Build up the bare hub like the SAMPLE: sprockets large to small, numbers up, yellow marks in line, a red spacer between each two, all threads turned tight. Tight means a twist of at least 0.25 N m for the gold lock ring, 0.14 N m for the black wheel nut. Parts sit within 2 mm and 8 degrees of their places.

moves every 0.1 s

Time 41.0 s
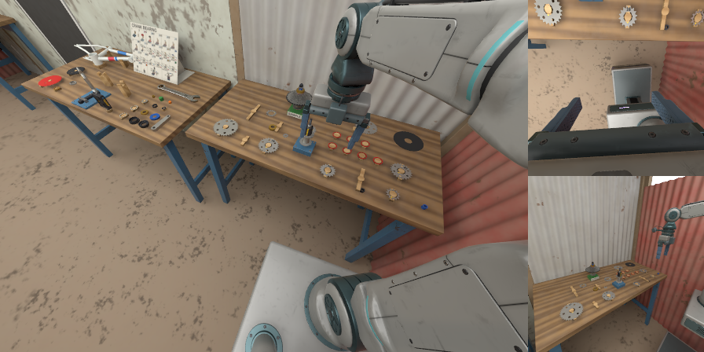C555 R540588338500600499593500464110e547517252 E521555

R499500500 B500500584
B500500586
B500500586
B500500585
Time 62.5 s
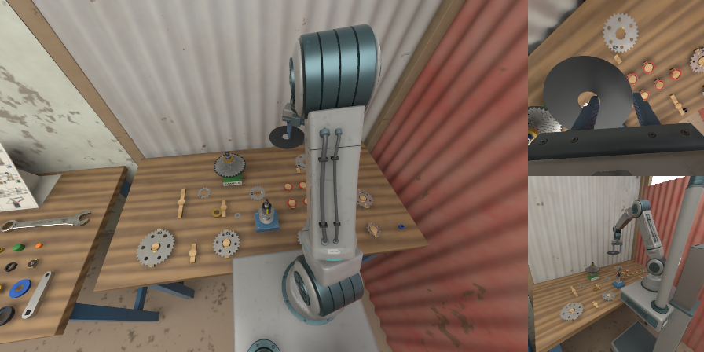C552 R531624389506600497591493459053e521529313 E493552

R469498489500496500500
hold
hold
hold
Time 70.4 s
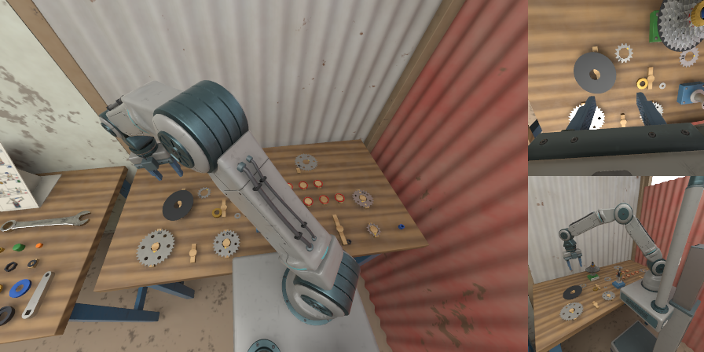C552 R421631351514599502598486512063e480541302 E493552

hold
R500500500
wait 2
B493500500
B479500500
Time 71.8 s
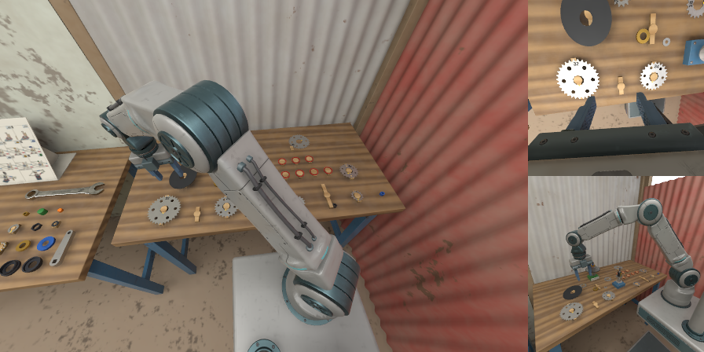C552 R421631351514599502598486512063e479541303 E493552

hold
hold
hold
hold
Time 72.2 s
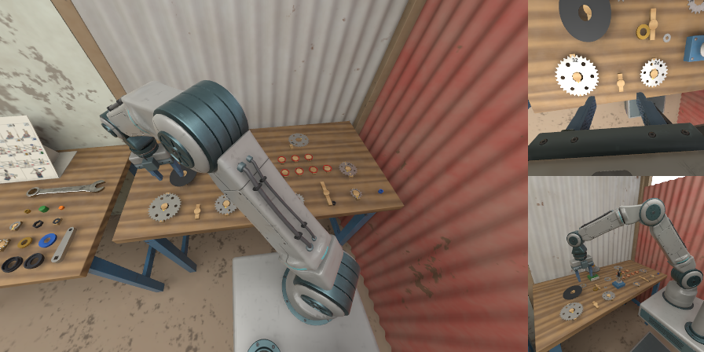C552 R421631351514599502598486512063e480541302 E493552

hold
hold
hold
R499497504502502507500
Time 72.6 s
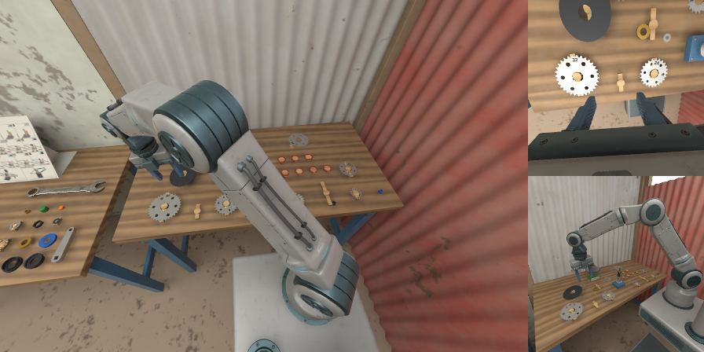C552 R421631351514599502598486512063e480541302 E493552

R498495509504504514487
R499498513505505517500
R499504514505505518500
R497509515505505518500
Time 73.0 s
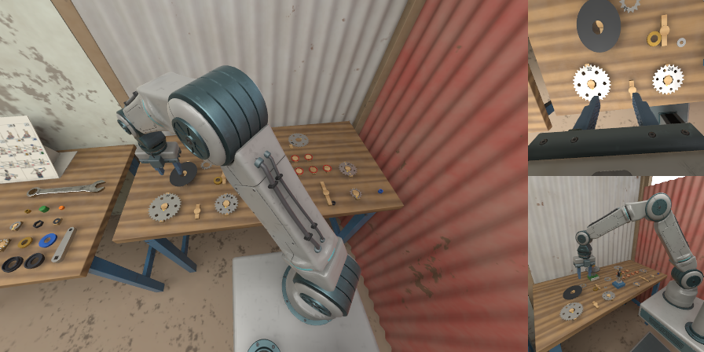C552 R420631355492599508600507506050e487536301 E493552

R498509515505504518500
R498510515505504518500
R499511515505504518500
R499512515504504518500
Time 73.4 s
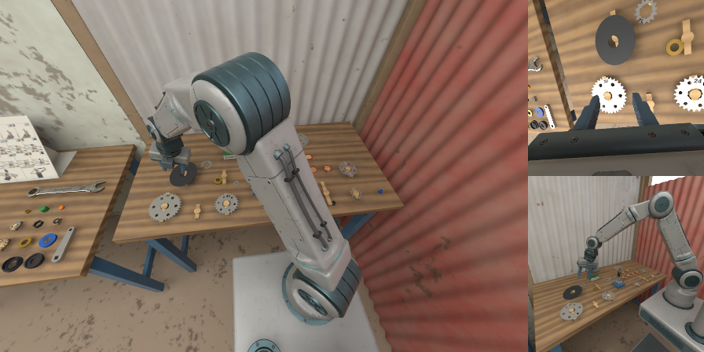C552 R419635361468593516595532501050e494533304 E493552

R499512516504504518500
R499514517503504518500
R500516517503505518500
R501517518502505518500
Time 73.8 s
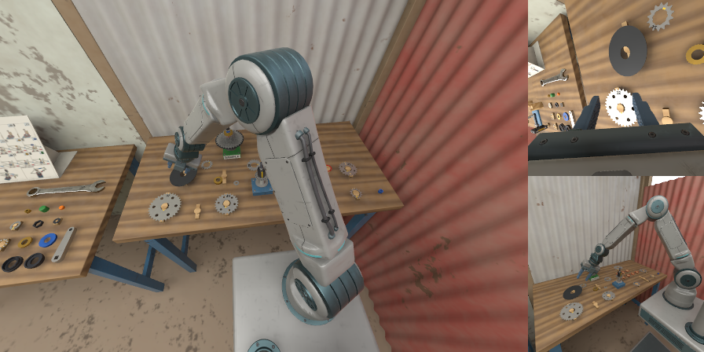C552 R419642368447582524584555498050e503536316 E493552

R501517518501505518500
R501519520500507518500
R502523521499508518500
R502528522497509516500
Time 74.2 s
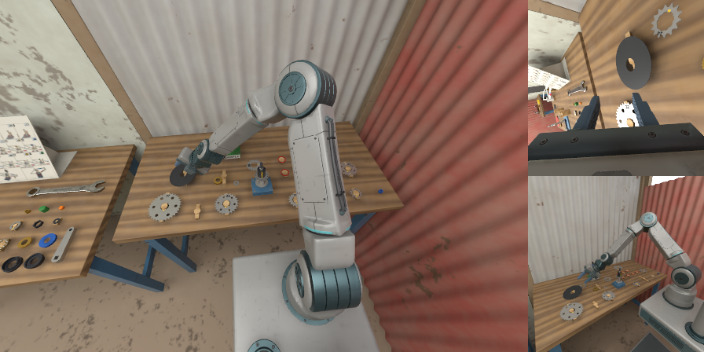C552 R419650376431566530567573491050e523552342 E493552

R503533522495510514500
R502535518494511510500
R502533513495510507500
R501526507497507504500
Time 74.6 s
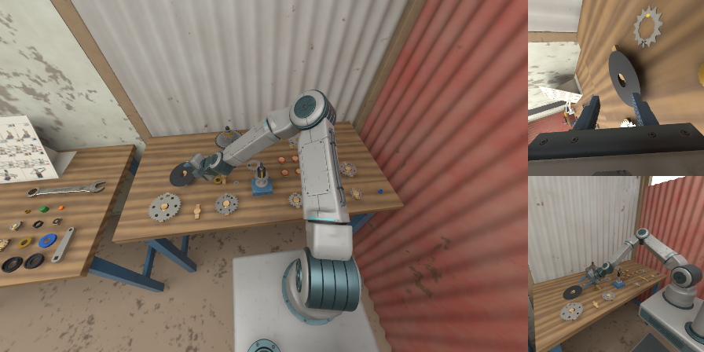C552 R420664383427558536553582477050e532575357 E493552

R501520502498504501500
R501511500499502500500
R500504499
hold
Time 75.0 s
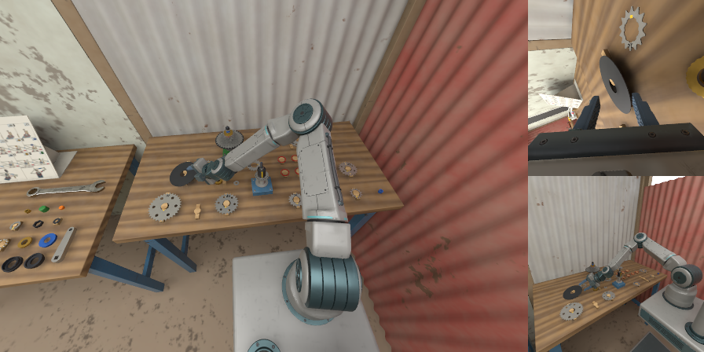C552 R421670384427558538551582473050e532581359 E493552

hold
R497506498
R494512498
R494514499
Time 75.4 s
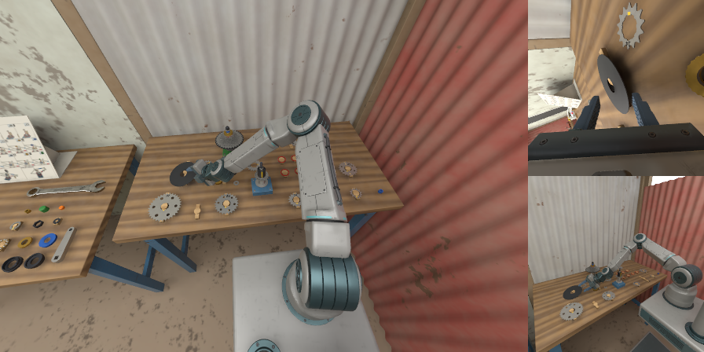C552 R419672383427558538551582474050e531583360 E493552

R496512500
R499507500
hold
hold
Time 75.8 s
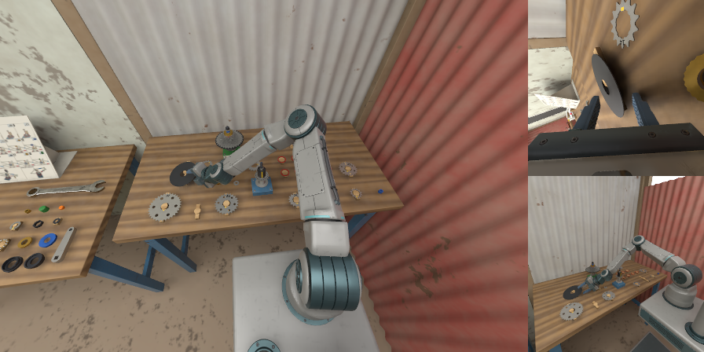C552 R418675383427558538551582474050e530586361 E493552

hold
hold
R497500502
R493500503500499501500
R491500504
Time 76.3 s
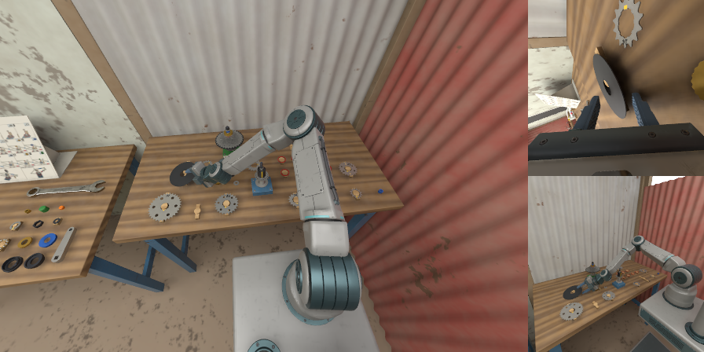C552 R416675384427557537551582474050e529587361 E493552

R491500505
R492500504
R492500504
R495498502
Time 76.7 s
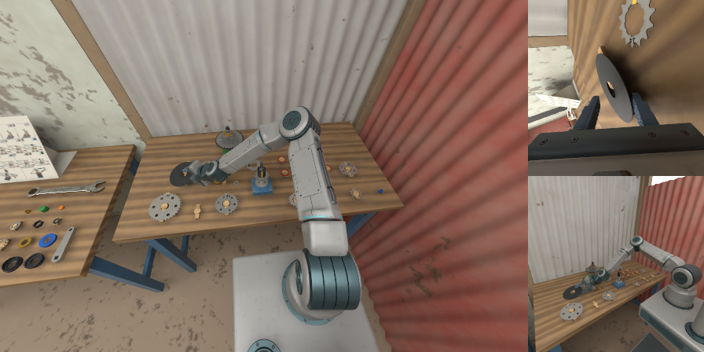C552 R413675386427557537551582474050e526588361 E493552

R498495501
R499492501
R498489501
R497487501
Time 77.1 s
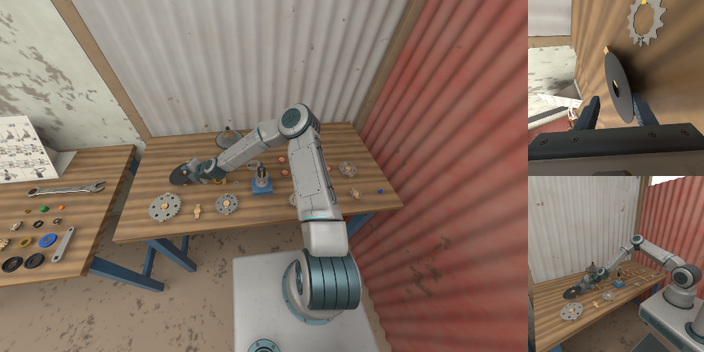C552 R412671386427557537551582474050e525585360 E493552

R496487501
R496490502
R497494502
R499497501
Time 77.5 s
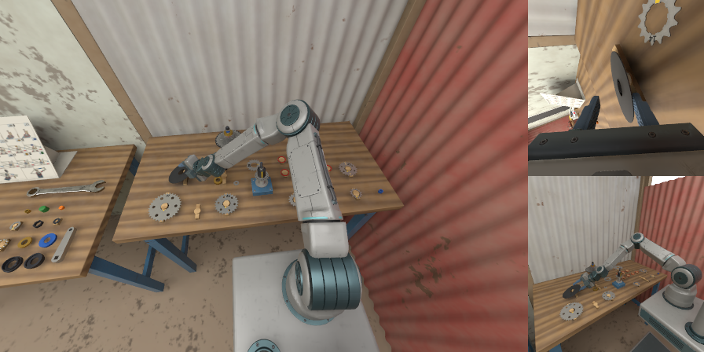C552 R411668387427557537551582474050e524581358 E493552

hold
hold
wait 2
R500500499e489488494
Re482481490
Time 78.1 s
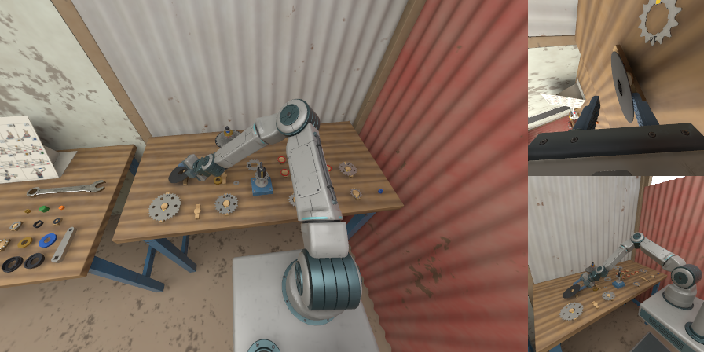C552 R411668387427557537551582474050e522580357 E493552

R499499499e479479488
Re480482488
R500500500e479482487
Re479484487
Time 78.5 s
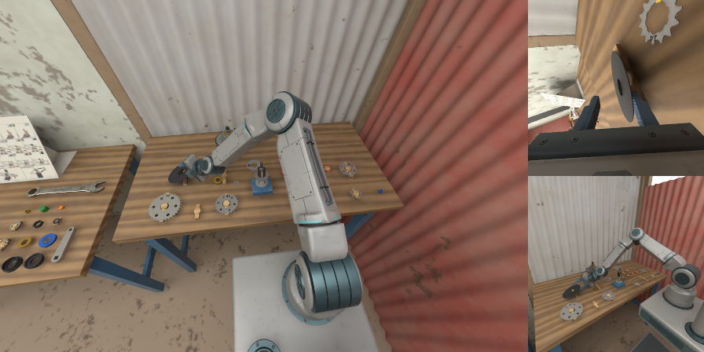C552 R411668387427557537551582474050e514571353 E493552

R499500499e478484486
Re477485485
Re478487485
R500500499e485492489
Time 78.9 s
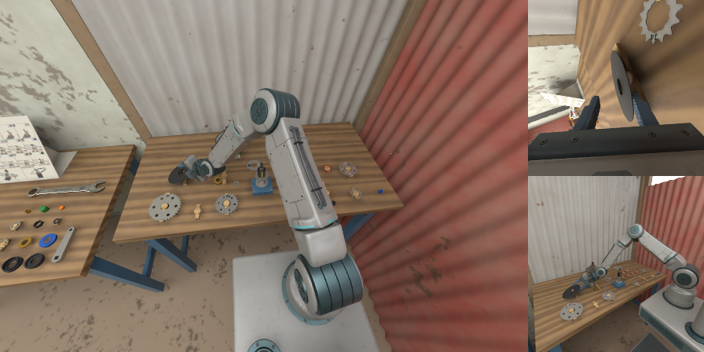C552 R411668387427557537551582474050e505566347 E493552

Re493496495
hold
hold
hold
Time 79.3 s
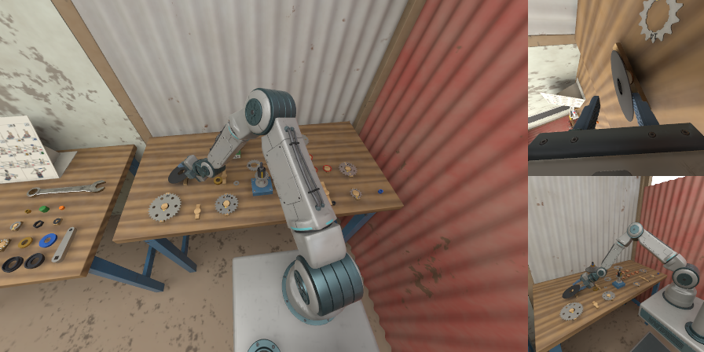C552 R411668387427557537551582474050e503565346 E493552

R501499500504499505500
R501497499509497510500
R502497498511497512500
R502497498510497511476
